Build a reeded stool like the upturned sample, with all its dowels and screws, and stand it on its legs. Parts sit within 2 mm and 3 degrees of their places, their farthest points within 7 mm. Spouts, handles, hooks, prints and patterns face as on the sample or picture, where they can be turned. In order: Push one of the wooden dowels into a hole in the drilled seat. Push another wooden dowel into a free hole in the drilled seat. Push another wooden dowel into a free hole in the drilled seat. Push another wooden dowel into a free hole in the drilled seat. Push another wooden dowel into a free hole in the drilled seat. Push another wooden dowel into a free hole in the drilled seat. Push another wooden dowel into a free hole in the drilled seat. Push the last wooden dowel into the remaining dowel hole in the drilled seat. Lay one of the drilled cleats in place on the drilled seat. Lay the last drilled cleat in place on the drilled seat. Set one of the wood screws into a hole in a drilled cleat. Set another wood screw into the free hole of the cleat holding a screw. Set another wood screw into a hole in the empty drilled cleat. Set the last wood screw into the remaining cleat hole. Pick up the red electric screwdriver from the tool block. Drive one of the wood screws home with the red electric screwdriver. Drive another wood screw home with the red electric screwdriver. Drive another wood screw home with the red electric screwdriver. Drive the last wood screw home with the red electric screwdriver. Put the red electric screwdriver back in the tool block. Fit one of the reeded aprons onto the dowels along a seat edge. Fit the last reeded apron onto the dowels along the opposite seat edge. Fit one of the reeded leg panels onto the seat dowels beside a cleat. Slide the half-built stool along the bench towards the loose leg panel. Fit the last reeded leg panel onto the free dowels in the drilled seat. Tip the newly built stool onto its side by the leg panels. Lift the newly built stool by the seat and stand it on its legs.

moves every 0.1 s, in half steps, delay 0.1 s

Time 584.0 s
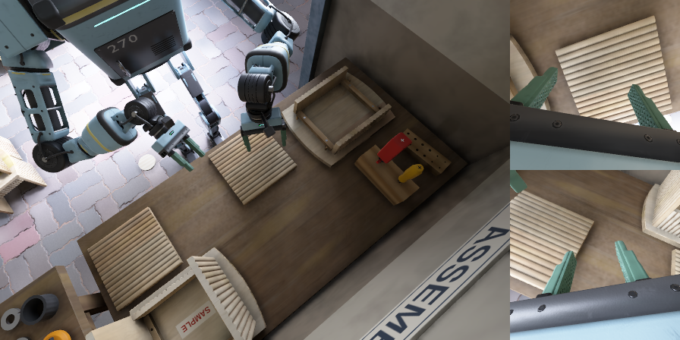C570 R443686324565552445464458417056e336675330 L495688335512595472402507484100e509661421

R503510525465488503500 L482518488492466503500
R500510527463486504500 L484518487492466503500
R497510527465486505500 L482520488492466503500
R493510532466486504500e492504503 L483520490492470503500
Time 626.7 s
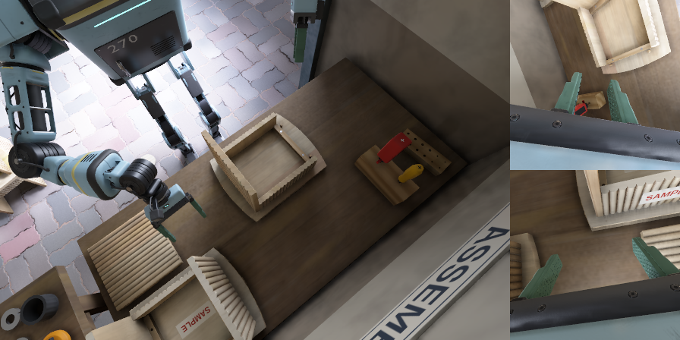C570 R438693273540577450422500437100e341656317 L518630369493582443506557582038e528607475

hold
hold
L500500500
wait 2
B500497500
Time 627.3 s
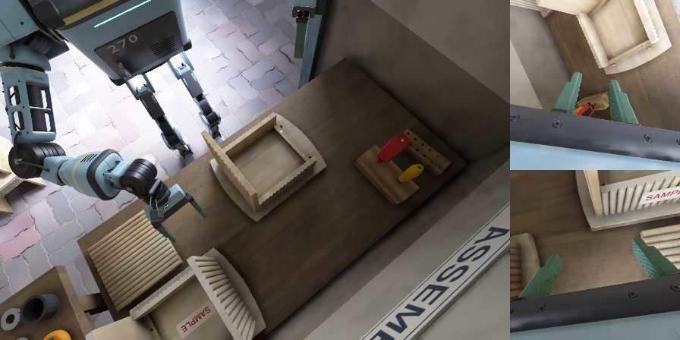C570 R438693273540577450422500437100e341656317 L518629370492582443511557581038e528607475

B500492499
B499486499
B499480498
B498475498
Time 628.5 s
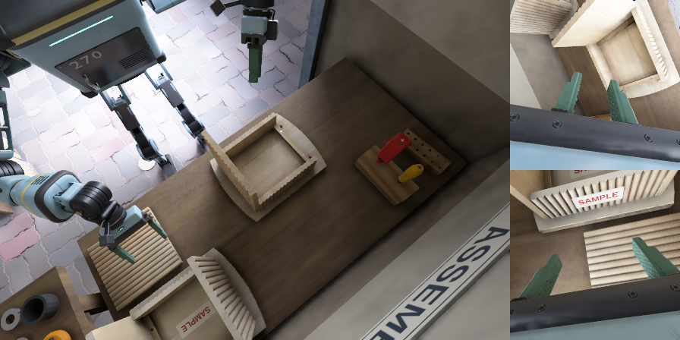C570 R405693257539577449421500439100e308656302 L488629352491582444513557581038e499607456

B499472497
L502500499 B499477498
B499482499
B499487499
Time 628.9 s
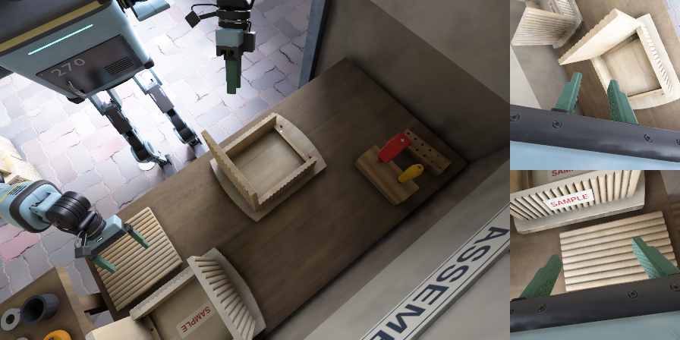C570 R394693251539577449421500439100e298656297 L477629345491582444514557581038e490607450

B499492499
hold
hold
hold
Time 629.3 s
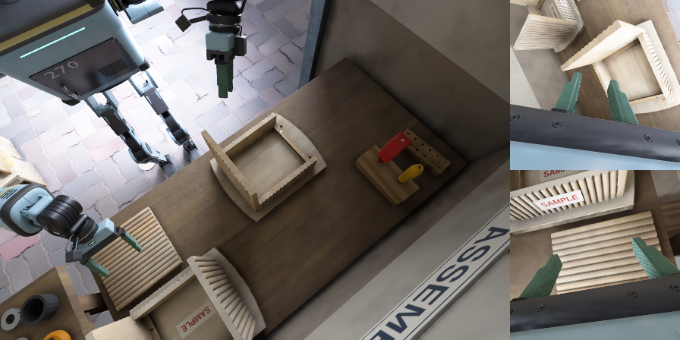C570 R391693250539577449420500439100e296656297 L474629344490582444514557581038e488607448

hold
hold
R510508483
R524518464
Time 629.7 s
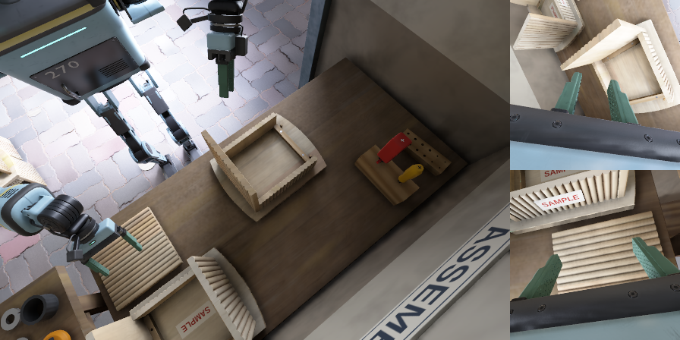C570 R391693250539577449420500439100e297656297 L474629344490582444514557581038e488607449

R537530445500502500500
R543536433
R545542432500502500500
R540548438
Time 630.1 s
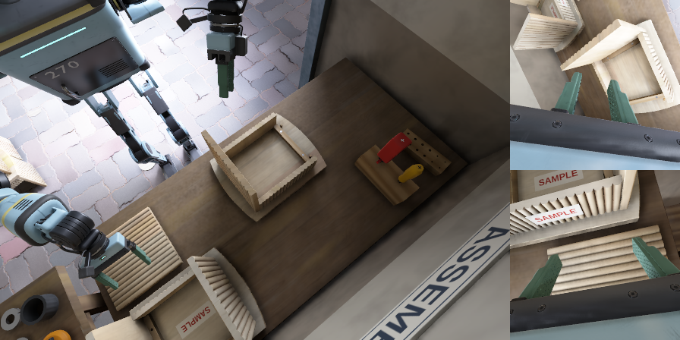C570 R399700237538577449420500440100e311656298 L475629344490582444514557581038e488607449

R528556456499502498500
R516558474
R508552490
R502540499
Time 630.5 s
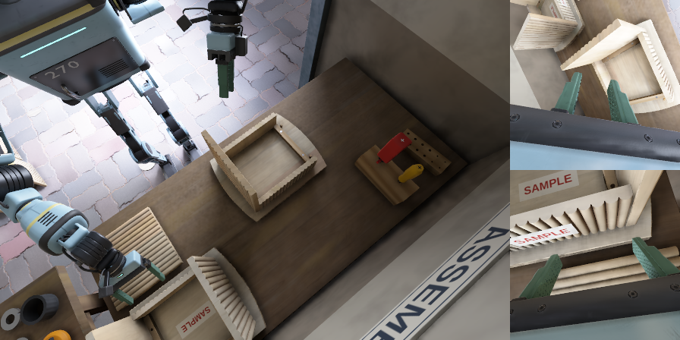C570 R404712229538577448419500441100e323657302 L475629344490582444514557581038e488607449

R492528510
R482518520e471512496
R468516537e443518491
R456518555
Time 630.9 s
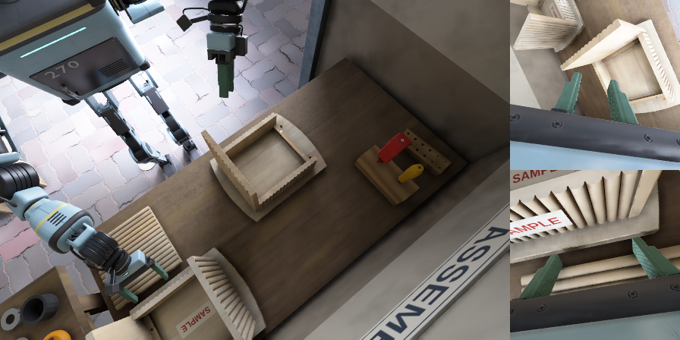C570 R403716231538576447419500441100e317660301 L475629344490582443514557581038e488607449

R447518564504502502500
R447518567
R447516567
R448514566503502500500
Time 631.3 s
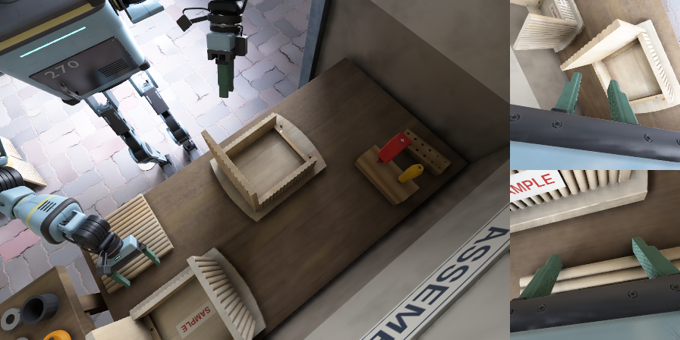C570 R393717244538576447419500441099e300665302 L475629344490582444514557581038e488607449

R456512555
R467512540502502503500e463504504
R480512524
hold
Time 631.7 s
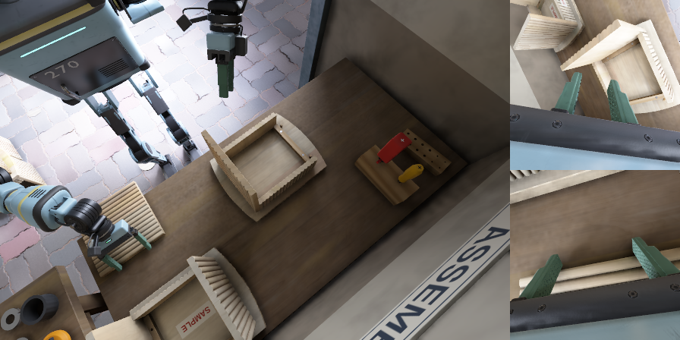C570 R386717254538575446418500442100e292667303 L474629344490582444514557581038e488607449

hold
hold
R497488502
R498462501501500502460
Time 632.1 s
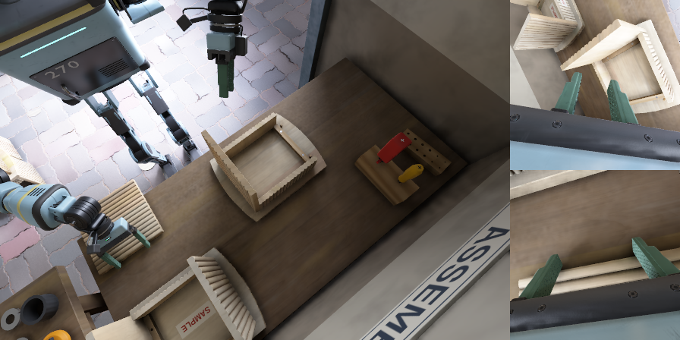C570 R385717254537576447418500442100e291666303 L475629344490582444514557581038e488607449

R499438496493498505460
R496436501487496509460
R489452508479492512472
R482472513472490515500
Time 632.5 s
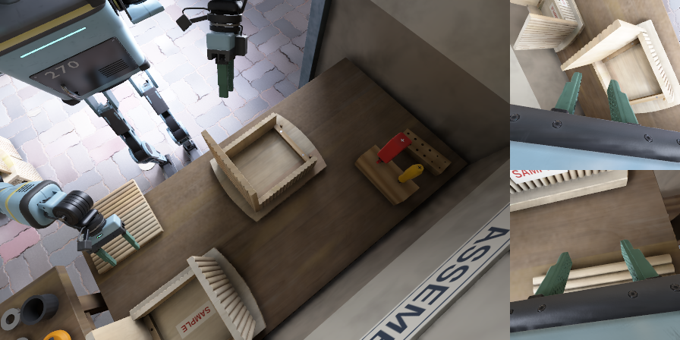C570 R384704255535573441421490440056e290662301 L475629344490582443514557581038e488607449

R476486514470490516500
R474488518470490516500
R472490520470488516500e476494500
R472490522470488516500
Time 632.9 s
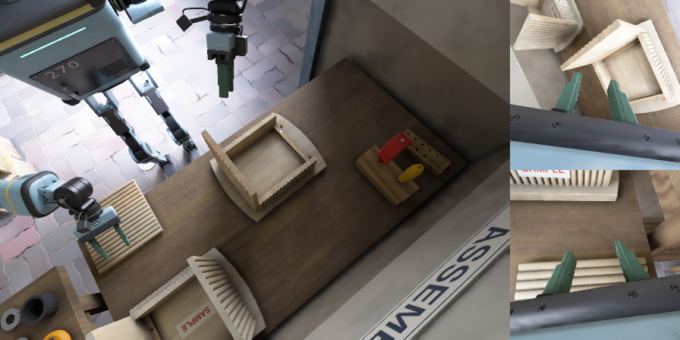C570 R379701259532562429429466439056e285662301 L475629344490582444514557581038e488607449

R469490522470488516500
R467494526470488516500
R464494525470488516500
R464494528470488516500
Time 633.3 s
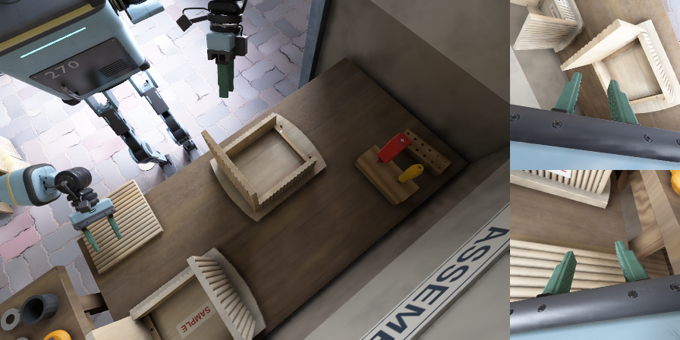C570 R372699264532549419440444443056e279662303 L475629344490582444514557581038e488607449

R463494531470488516500
R461496532470488516500
R463496534472486515500e465494510
R461494535472486515500e464492508
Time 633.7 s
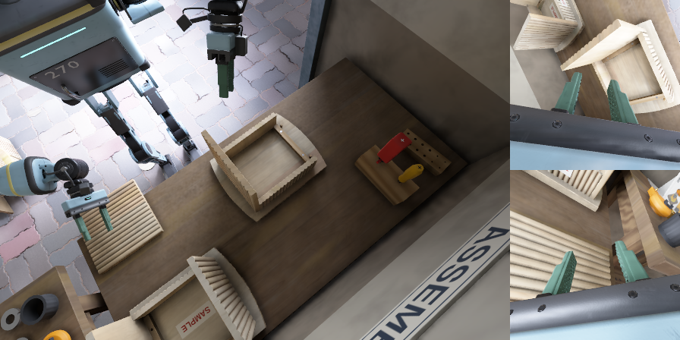C570 R363698272535534413453426452056e271662305 L475629344490582444514557581038e488607449

R459496539470486516500e462494512
R457498540470486516500e462496515
R458494542472486515500e462494515
R458496544473486517500e463494516
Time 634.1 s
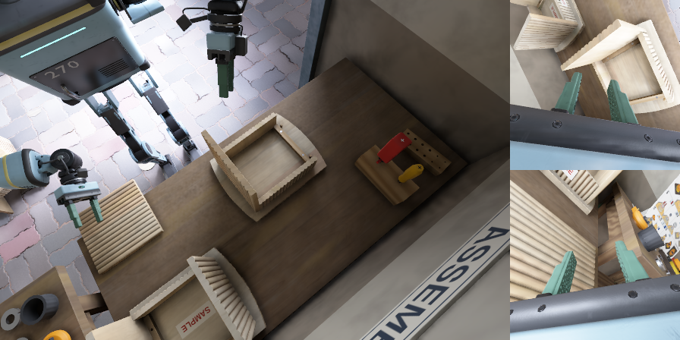C570 R354697281541520411468412466056e263660308 L475629344490582444514557581038e488607449

R456496545471486518500e461492518
R456496548471486518500e461490518
R456494553473484517500e461488518
R457492554474486518500e464488518
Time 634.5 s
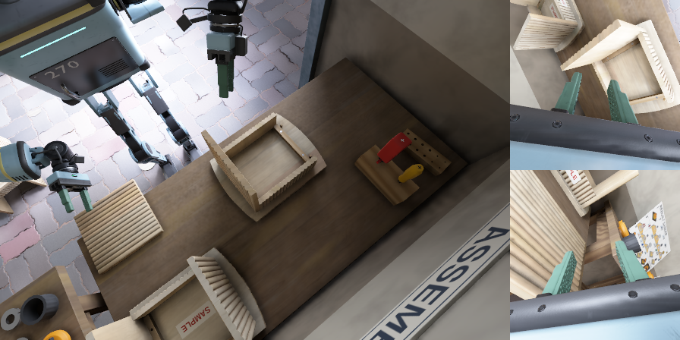C570 R345696292550507414484403483056e254658312 L475629344490582444514557581038e488607449

R460492555477488519500e467490519
R465490551478488518500e470488516
R473492541483490514500e476490512
R481494528489494508500
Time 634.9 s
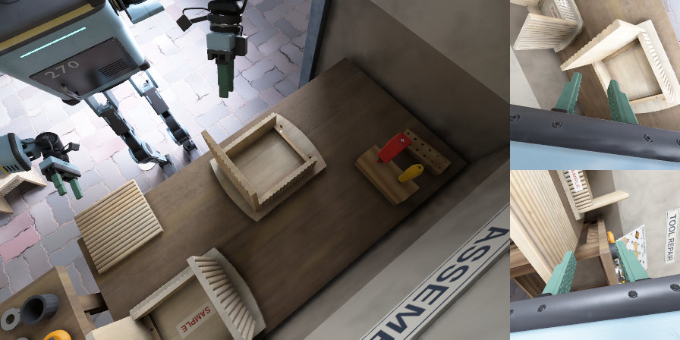C570 R337694303557501417498400497056e248656315 L475629344490582444514557581038e488607449

R492498516493496505500
hold
hold
hold
hold
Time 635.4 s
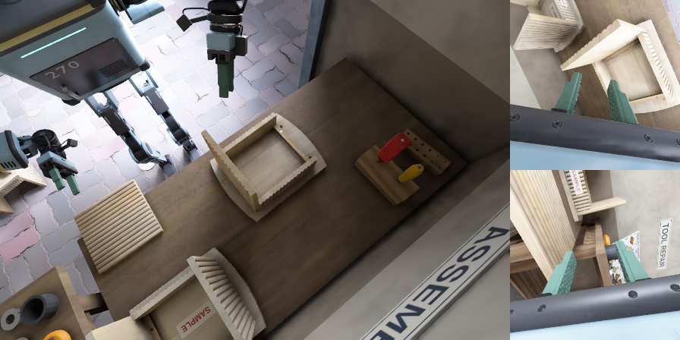C570 R336694305558500419500400500056e247655316 L475629344490582444514557581038e488607448

R508518501
R518540505
R529564507
R536578509500498500500e553556502
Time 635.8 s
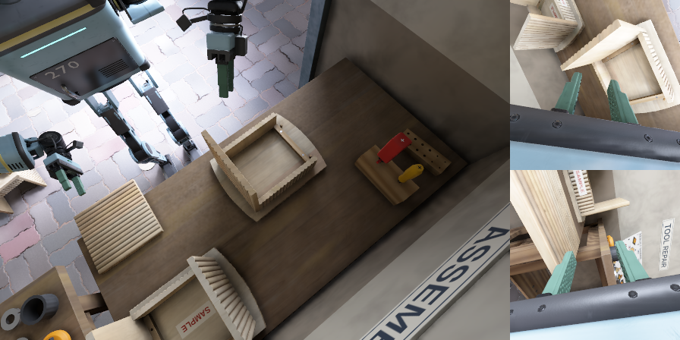C570 R340702305558500419500400500056e252662316 L475629344490582444514557581038e488607448

R540582508e557556504
R541578506e555550508
R538554491
R535526473
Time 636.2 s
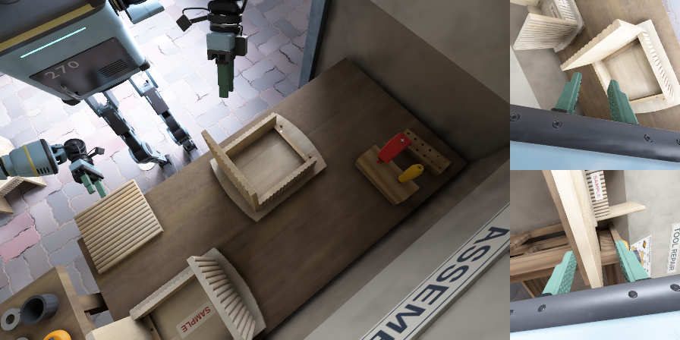C570 R348717305559499419500400501056e263672317 L475629344490582444514557581038e488607449

R531510464
R528502463
R526500464
R526500464
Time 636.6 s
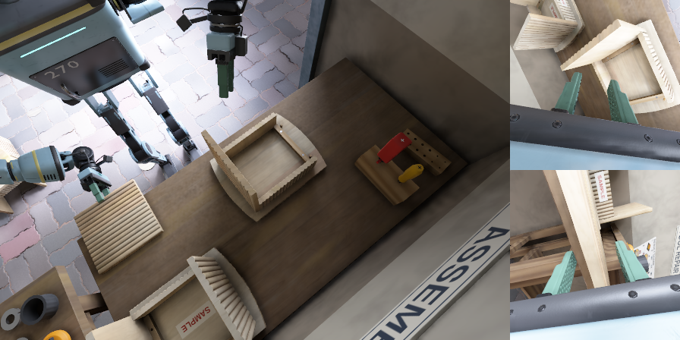C570 R355719297559500419500400500056e267673316 L475629344490582444514557581038e488607449

R524498468e516494484
R520498473
R511500485
hold
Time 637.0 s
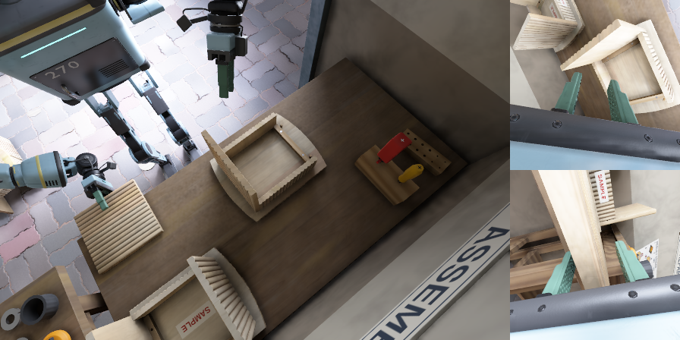C570 R359718292559500419500400500056e270672313 L475629344490582444514557581038e488607449

hold
R500500500502498499460
R500500500500498500460
R500500500500500500460
R501500502500500500462
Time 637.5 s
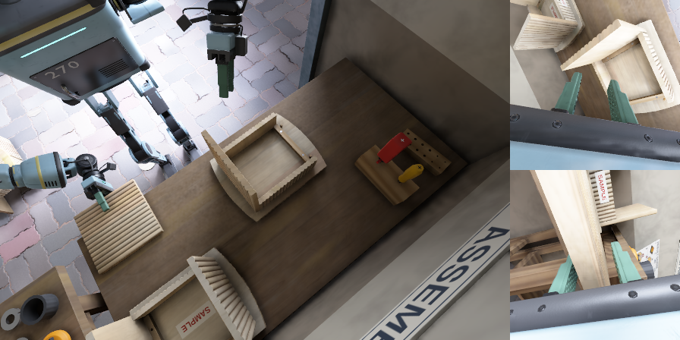C570 R359718292559500420500400500030e270672313 L475629344490582444514557581038e488607449

hold
hold
hold
R500498500
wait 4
R502496499
hold
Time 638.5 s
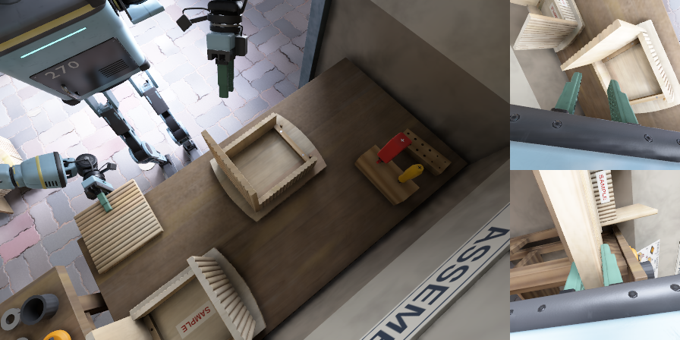C570 R359719292559500419500400500018e270672313 L475629344490582444514557581038e488607449

hold
hold
R501474502 L502500486497506502500
R503448500 L505500472493512505500
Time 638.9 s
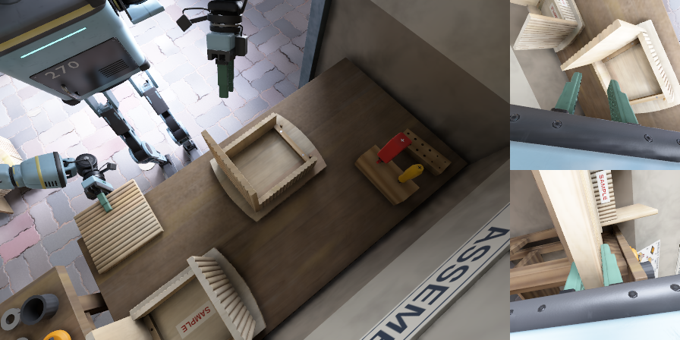C570 R359718292559501419501400499018e269671313 L475629344490582443514558581038e488607448

R510424500499500496500e487472485 L506500457489518505500
R522412504501498492500e493472480 L506502447486522508500
R539406510505494489500e503476480 L505504438483524507500
R552406512506492488500e513482481 L502508437483524507500
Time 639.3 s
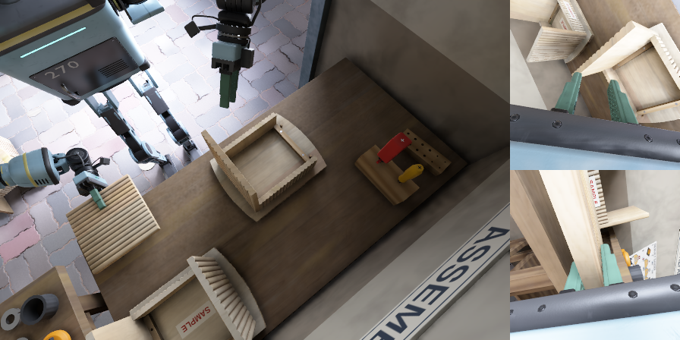C570 R362702293560503420499400495018e267665309 L476629333477576439522565573038e489609440

R560404512507492485500e525486480 L496508446480524507500
R562410515507492485500e534490479 L492512457479522505500
R569418518508490484500e544494479 L493512469479520505500
R574426519510488483500e553498482 L495508479482520505500
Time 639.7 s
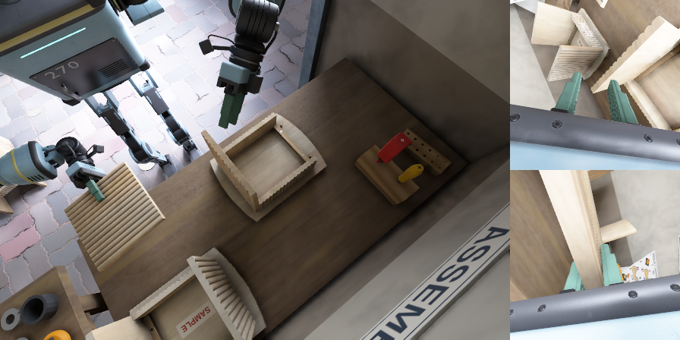C570 R375683295565504424491401487018e274662304 L474632322462565434530576558038e490612434

R578436521512488482500e560502485 L495506486486516505500
R581446521513490481500e565504488 L497504492491510504500
R583456520513488481500e569506493
R583462520512488479500e568508496
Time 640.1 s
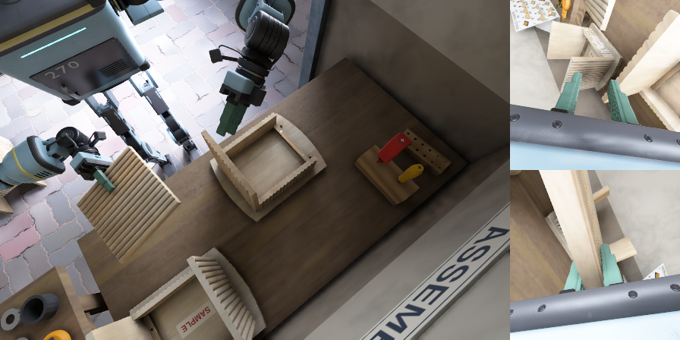C570 R393671299572505430481405474018e288662301 L474633319453558433533582547038e490615432

R581466521513488481500e568508499
R582464523513488481500e568506503 L499500498
R581464521513488481500e568504506 L493508490
R578466521512490482500e565502508 L485518482
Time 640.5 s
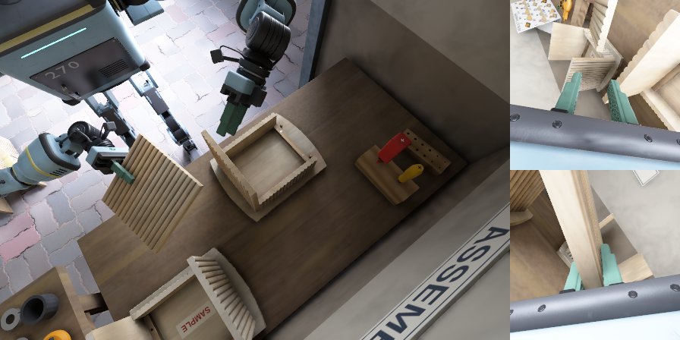C570 R411664304578503438473412461018e303663301 L473633319453558433533582547038e490615431

R565472516510492486500e553502509 L478526472
R545478512506494488500e535502507 L477526467
R522490507e516502506 L480524472
Re504502502 L485516482
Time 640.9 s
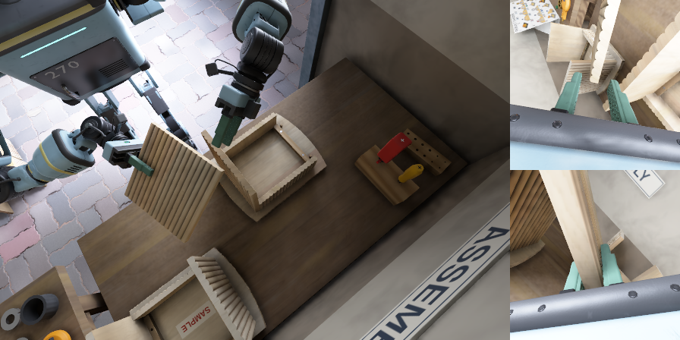C570 R424659307582502442468418452018e312663302 L469639313453558433533582548038e489616426

R498496501498500497500 L493508490
hold
R500496500497500495500
hold
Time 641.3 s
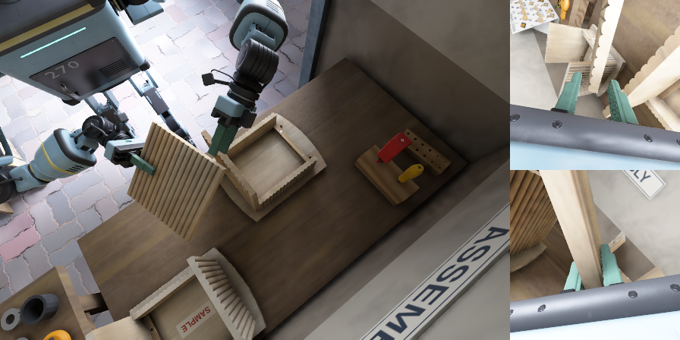C570 R424659307582502442468418452018e312664302 L468640311453558433533582548038e489617425

hold
hold
R500494500497500495500
hold
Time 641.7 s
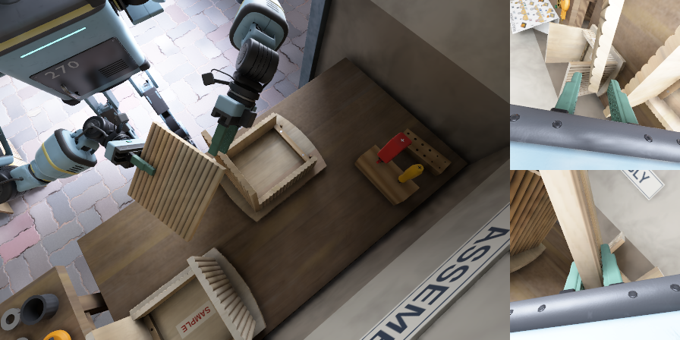C570 R424659307582500442467418453018e312664303 L468640311453558433533582548038e489617425

hold
L500498503
hold
hold
hold
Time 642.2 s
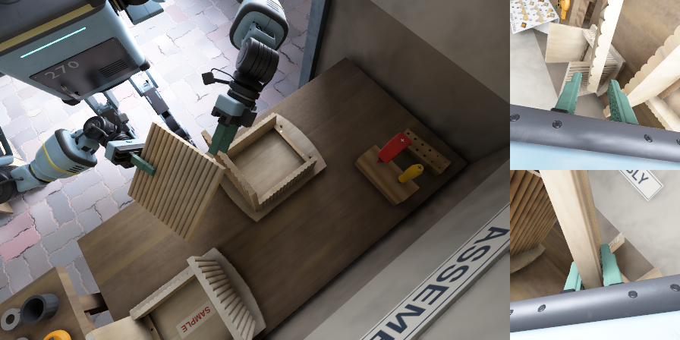C570 R424659307582500442467418453018e312664303 L468640311453558433533582548038e489617425

L476502512500502500500
L452504526501502502500
R498496501 L429506538504502502500
L416510540506504501500e502490530
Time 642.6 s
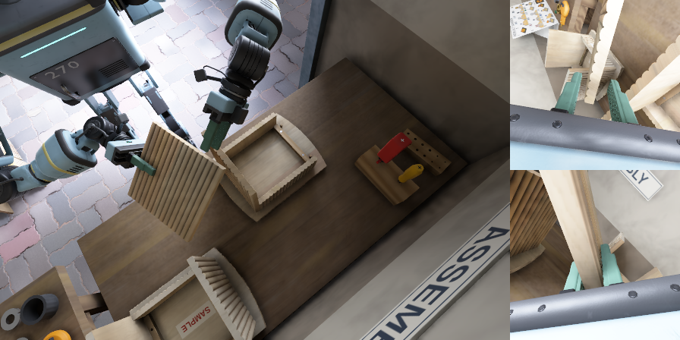C570 R424659307582500442467418453018e312664303 L459641316452558434533581548038e490617429

L425518518
L444528490
L460532474501502502500
L471530469
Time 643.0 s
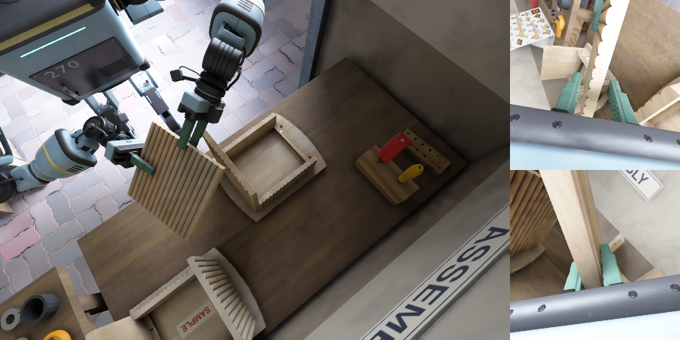C570 R424659307582500442467418453018e311664303 L446646316451559436533581549038e489617427

L475530468
L475530468
L478526472e495502469
L482522474
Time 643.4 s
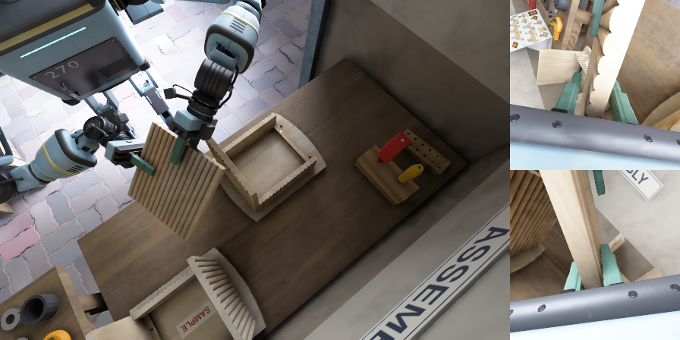C570 R424659307582500442467418453018e312664303 L440653309450559436533581549038e488619419

L488512486
hold
hold
L500500500500500500463
